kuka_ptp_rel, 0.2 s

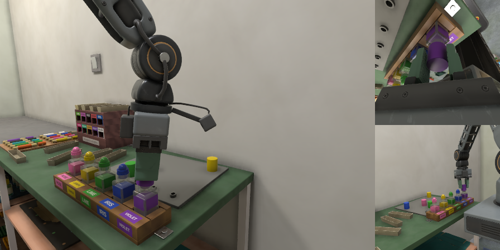R joints 24 19 124 3 44 -167, 379 -135 107, -9 8 -99, -63 -78 0, 30. Torso joints 509. Base. Camera 143 -418 250, 77 61 -18, 62 -78 -1

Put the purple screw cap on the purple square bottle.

PTP_REL {A1 -0.88, A2 -2.12, A3 3.73, A4 -2.14, A5 -6.54, A6 2.56}
GRIP(25.6)
